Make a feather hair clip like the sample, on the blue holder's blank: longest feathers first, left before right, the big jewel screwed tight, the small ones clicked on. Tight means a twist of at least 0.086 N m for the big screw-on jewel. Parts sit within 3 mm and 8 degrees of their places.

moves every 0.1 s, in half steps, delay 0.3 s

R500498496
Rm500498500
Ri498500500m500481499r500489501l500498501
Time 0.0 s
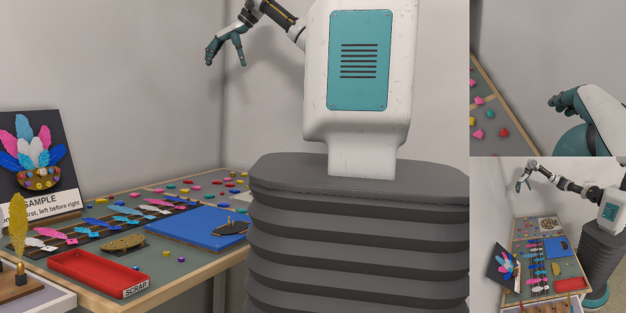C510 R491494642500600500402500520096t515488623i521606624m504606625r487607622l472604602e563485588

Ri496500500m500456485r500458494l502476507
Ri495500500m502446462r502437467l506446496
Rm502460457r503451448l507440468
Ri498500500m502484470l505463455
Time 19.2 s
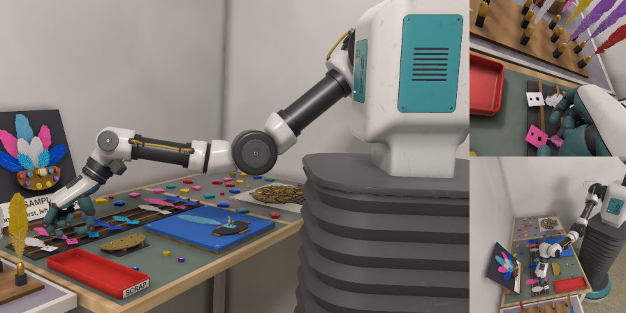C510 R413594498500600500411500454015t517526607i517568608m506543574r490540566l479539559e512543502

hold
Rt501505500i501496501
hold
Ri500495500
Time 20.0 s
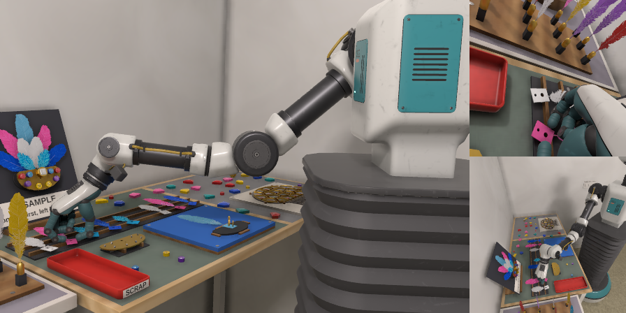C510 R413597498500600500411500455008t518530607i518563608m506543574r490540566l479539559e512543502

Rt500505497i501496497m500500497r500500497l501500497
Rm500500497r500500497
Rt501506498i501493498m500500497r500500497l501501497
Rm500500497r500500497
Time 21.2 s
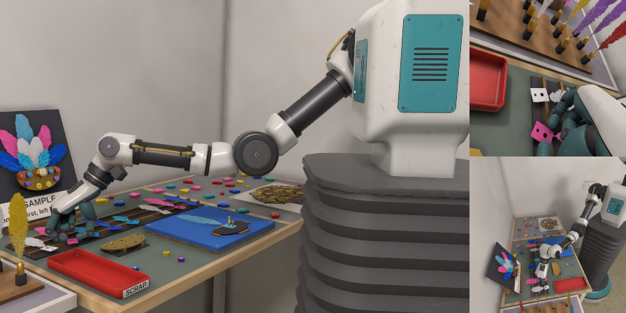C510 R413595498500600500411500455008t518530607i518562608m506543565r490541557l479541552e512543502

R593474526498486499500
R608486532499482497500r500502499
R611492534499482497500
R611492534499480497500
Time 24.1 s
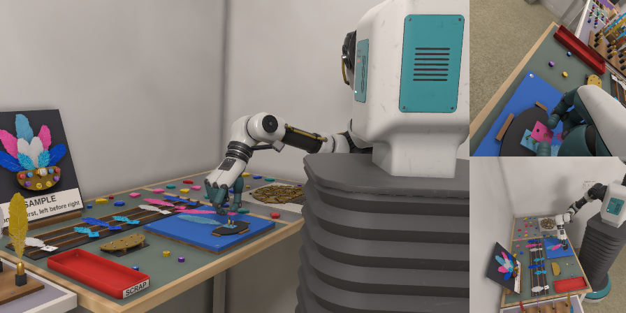C510 R498586525502600499442500419009t518530607i518562608m506545563r490543556l478542551e585549565

R499504497507500504500
R499504497
R499504497
R499506497
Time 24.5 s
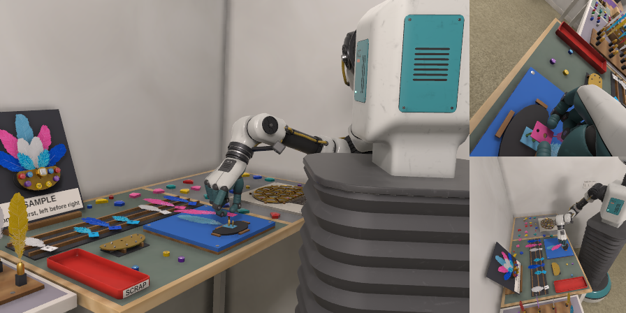C510 R498587525500600503442503418009t518530607i518562608m506545563r490543556l478542551e586552560

R499508497
R499508497
R499508497
R499508497
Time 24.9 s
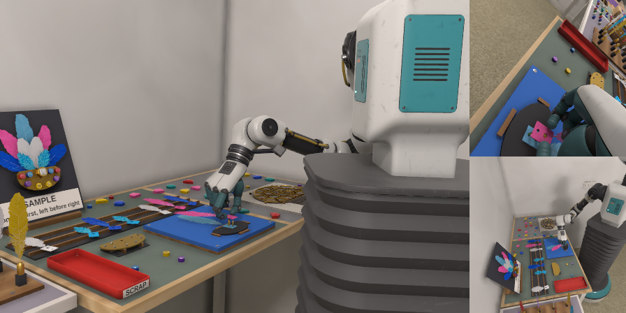C510 R498589525500600504442503418009t518530607i518562608m506545563r490543556l478542551e586554558

R499508497
R498508499
R498508499
R499506497
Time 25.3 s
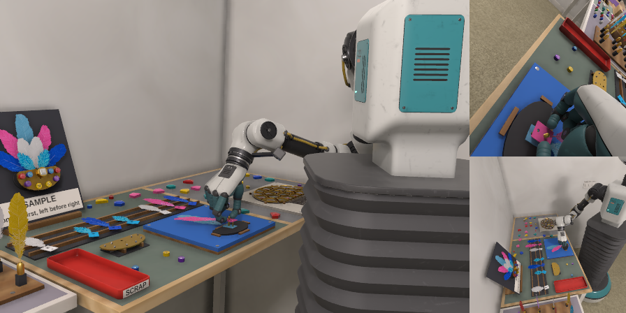C510 R498591525500600504442503418009t518530607i518562608m506545563r490543556l478542551e587555556

R499506497
R499506497
hold
hold
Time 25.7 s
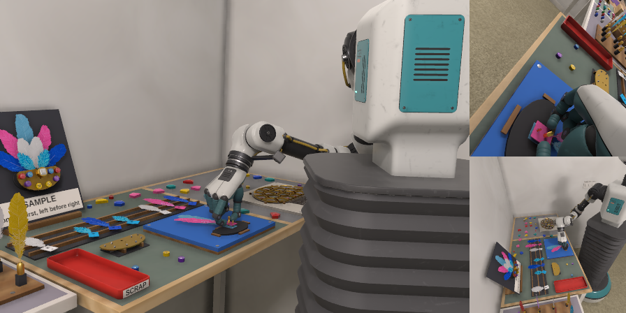C510 R498593525500600504442503418009t518530607i518562607m506545563r490543556l478542551e587556555

hold
Rt500503499i501497499
R499500497t499500500i500499500
Rt500498500i500502500
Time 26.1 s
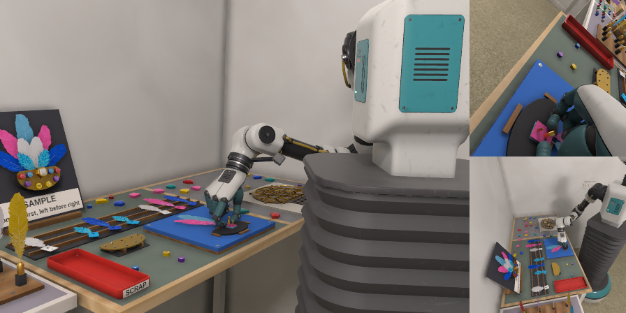C510 R498593525500600504442503418009t518530607i518562607m506545563r490543556l478542551e587556554

R498494499t500495501i499505500
R498478499t500495500i499506500m500500501
R498462499t499498499m500499505r500499502l500499501
R491450509500498500500m500500506r500498506l501498505
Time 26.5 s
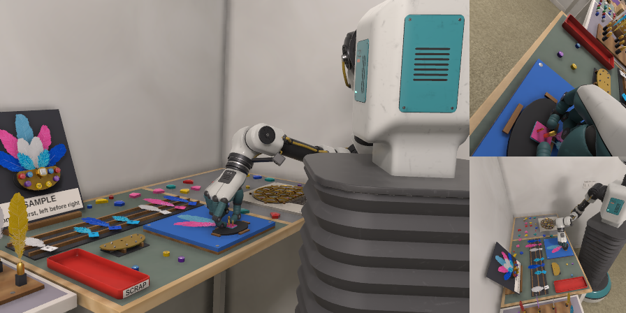C510 R498593525500600504442503418012t518527608i518564608m506545563r490543556l478542551e587556554

R479448522498494499500m500500506r500498504l500498504
R458468548498484499500m500500505r500498506l501499506
R442494568498478499500m500499504r500499505
R432506579498474499500m500499504l501500504
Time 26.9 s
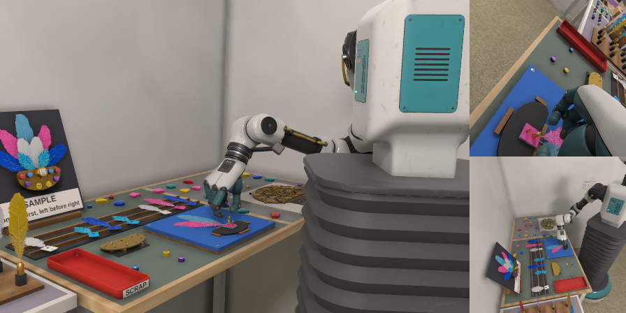C510 R496585528500600503444503417016t517525607i517568608m506545569r490541560l478540554e583549566

R432508579498474499500r500500502l500500502
R433508580497474501500r500500501
R435508581497474501500r500500501
R435508581500474500500
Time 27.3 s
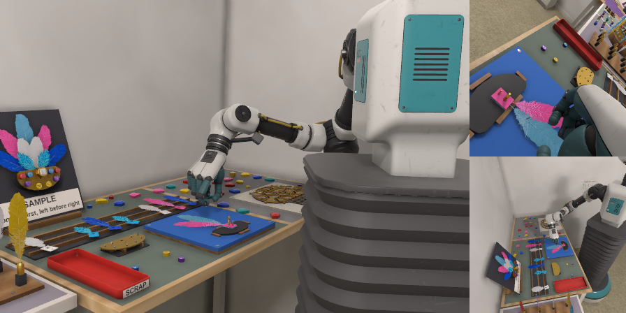C510 R483585543500600502459502409016t517525607i517568608m506544574r490540565l479539559e569544571

R438508575500474500500
R447512562500478500500
R458516552500482500500
R474524531501490498500
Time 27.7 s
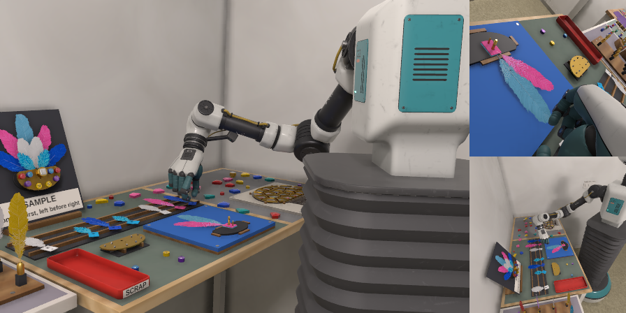C510 R469587560500600500477500403016t517525607i517568608m506544574r490540566l479539559e548545566

R488528514503496499500
R500520504
R504504502502500501500
R503496499
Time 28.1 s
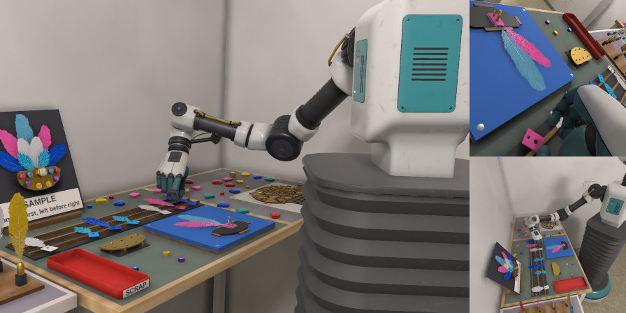C510 R463592568501600499485499401016t517525607i517568608m506544574r490540566l479539559e534542560

hold
hold
hold
hold
R504494497
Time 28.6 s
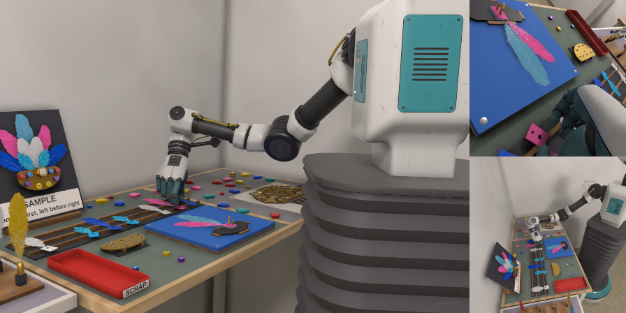C510 R463593568501600500485500401016t517525607i517568608m506544574r490540566l479539559e534543560

R505494498
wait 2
R501496498
hold
R502500496
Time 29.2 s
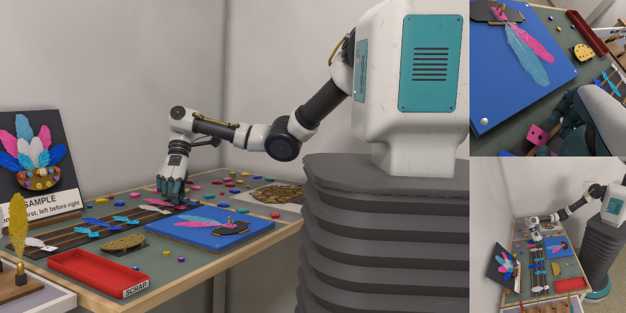C510 R463593568501600500485500401016t517525607i517568608m506544574r490540566l479539559e535543560

R502508496
R502514496
R502514496
R502508496
R504502497
hold
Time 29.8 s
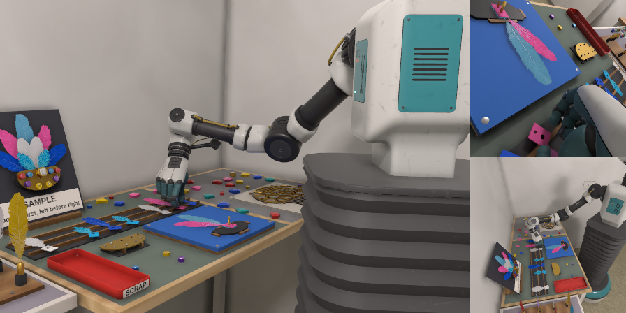C510 R463596568501600500485500401016t517525607i517568608m506544574r490540566l479539559e534543559

hold
Rt500501500
R501498498t500505500i500495500
hold
Ri501495500
Ri501495500
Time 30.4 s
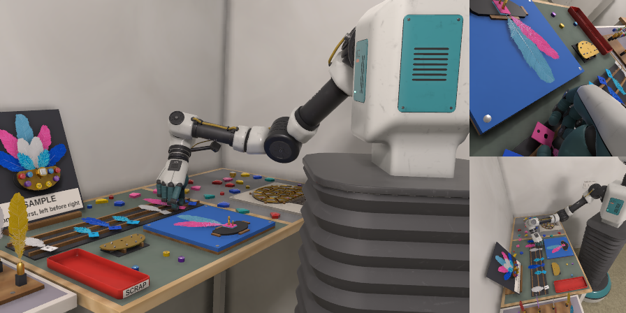C510 R463597568501600500485500401015t517526606i517568608m506544574r490540566l479539559e534543559

Rt501502500i501495500
Rt500498499i500499499
Rt500501499i500497498m500500498r500500498l500500499
Rt500504498i500495497m500500497r500500497l501500497
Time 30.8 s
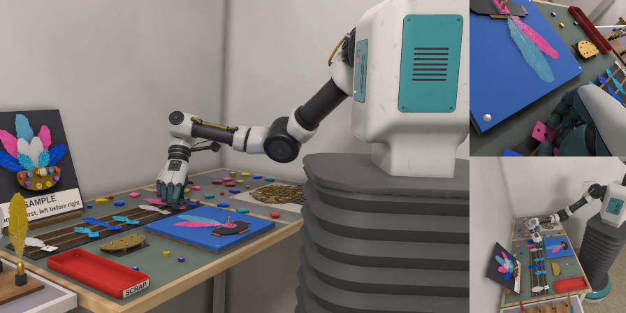C510 R463597568501600500485500401009t517529607i518562608m506544574r490540566l479539559e534543559

Rt501505498m500500497r500500497
Rt500506498i501493497m500500497r500500497l501501497
Rm500500497r500500497
Rm500500497r500500497l500500498
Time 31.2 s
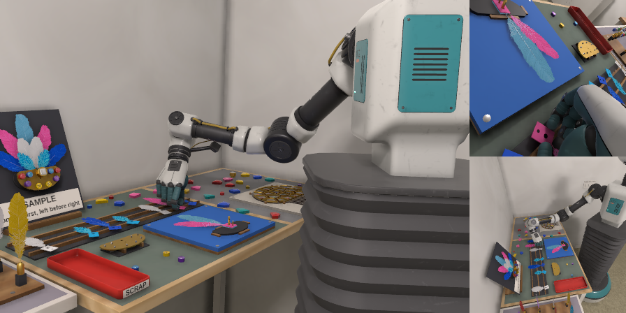C510 R463597568501600500485500401009t517529606i518562608m506544572r490540564l479539558e534543559

Rm500500497r500500497l500500498
hold
Rm500500497r500501497l500501498
hold
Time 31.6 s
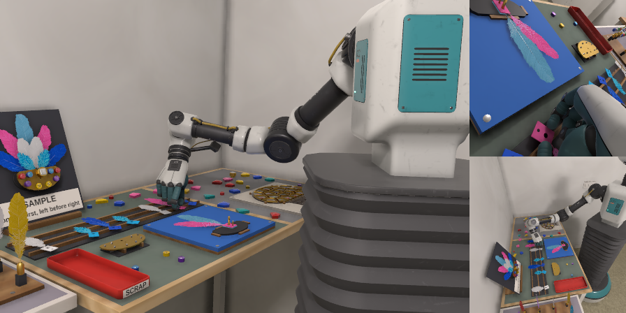C510 R463597568501600500485500401008t518530607i518563608m506544568r490540560l479540555e534543559

R502488496m500500497l500501498
R502470496
R511454488502504501500m500501498r499501499l500501499
R528448470502510501500
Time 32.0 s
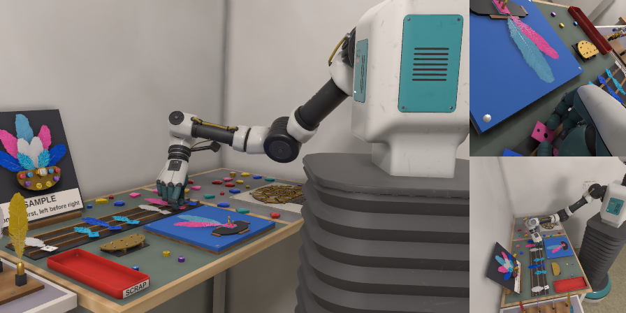C510 R463596568501600500485500401008t518530607i518562608m506544565r490541557l478541552e534543559

R548458446500516500500
R561472426500522500500r500502499
R571484413498528499500
R574488406498530499500
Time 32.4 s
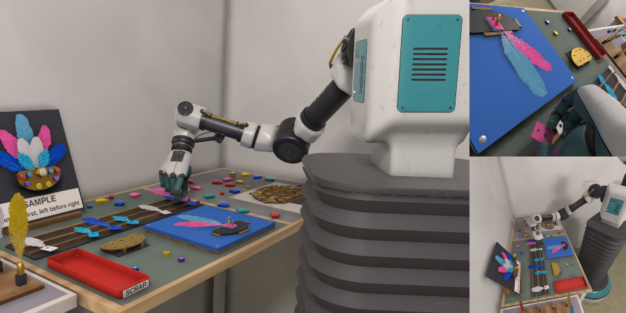C510 R468588562500600501479501402009t517530607i518562608m506545563r490542556l478542551e545545565

R574490406498530499500
R573490408500528500500
R569488412500526500500
R561490422498524499500
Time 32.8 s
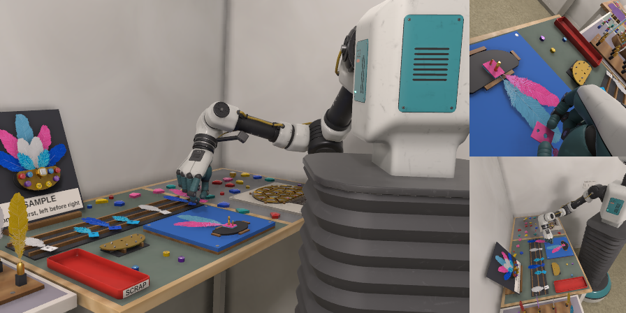C510 R483585544501600501460501409009t517530607i518562608m506545563r490543556l478542551e568544572

R549498436498520499500
R534510455498512499500
R517514473500506500500
R507510488
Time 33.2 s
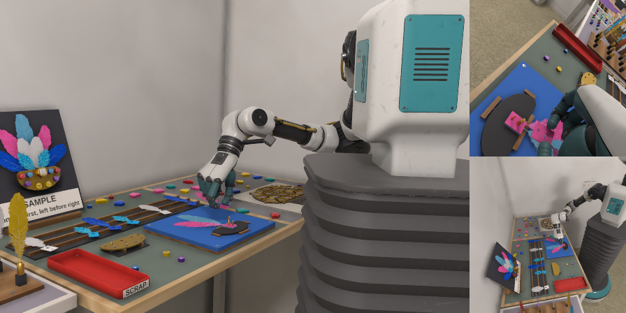C510 R496584528501600500444501417009t517530607i518562608m506545563r490543556l478542551e583545570

hold
hold
hold
hold
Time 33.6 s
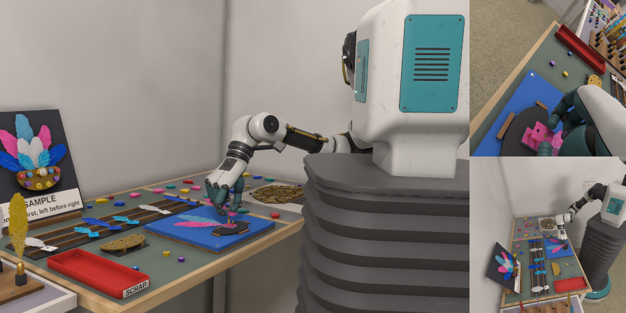C510 R498586525501600500442501418009t517530607i518562608m506545563r490543556l478542551e586549564

hold
R497500496
R495500497
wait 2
R499498497
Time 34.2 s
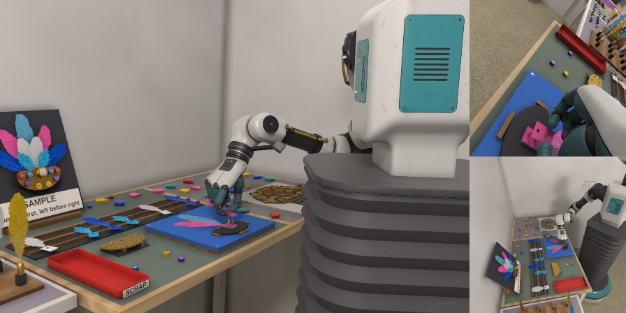C510 R498587525501600500442501418009t517530607i518562608m506545563r490543556l478542551e586550563

hold
R499498497501500498500
R499500497500500496500
R499502497499500493500
R499504497
R499504497
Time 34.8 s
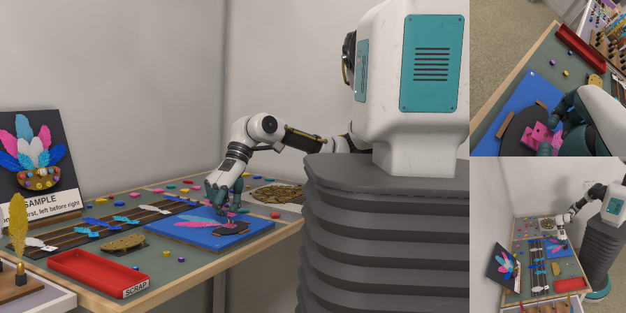C510 R498587525502600500442502418009t517530607i518562608m506545563r490543556l478542551e585551563

R499506497
R499506497
R499508497
R499508497
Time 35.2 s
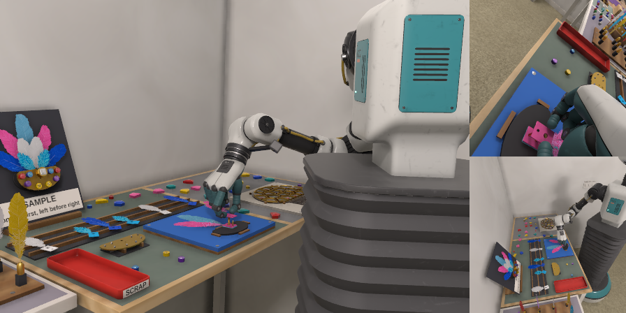C510 R498588525505600500442503418009t517530607i518562608m506545563r490543556l478542551e584552561

R499510497
R499510497
R499510497
R498510499
